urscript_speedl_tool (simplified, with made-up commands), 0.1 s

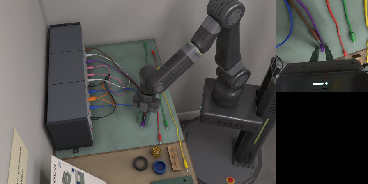R 14 1110 769, -12 94 -32, 93 0 -36, 21. Base. Camera 1130, -1 77 64, 100 1 0

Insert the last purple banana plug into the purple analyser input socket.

speedl(in_tool([0.002, 0.000, 0.008, 0.00, 0.00, 0.00]), a=5)
rq_move(207)
set_base([0.000, 0.000, 0.00])
